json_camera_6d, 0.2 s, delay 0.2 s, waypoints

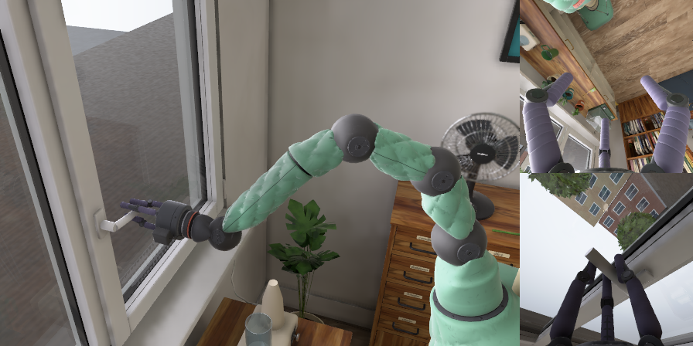R -305 83 1107, -93 -21 29, -14 96 24, 30. L 477 183 585, 0 85 52, 94 18 -29, 102. Camera 2060, 0 -85 -52
{"right": {"position": [-0.305, 0.083, 1.107], "rotation": [0.328, -0.186, 0.926, -0.140, 0.960, 0.243], "gripper": 0.030}, "left": {"position": [0.477, 0.183, 0.585], "rotation": [0.338, -0.490, 0.804, 0.941, 0.178, -0.287], "gripper": 0.102}}

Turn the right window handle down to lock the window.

{"right": {"position": [-0.316, 0.126, 1.116], "rotation": [0.253, 0.223, 0.941, -0.239, 0.957, -0.162], "gripper": 0.000}, "left": {"position": [0.476, 0.183, 0.585], "rotation": [0.337, -0.490, 0.804, 0.941, 0.176, -0.287], "gripper": 0.102}}
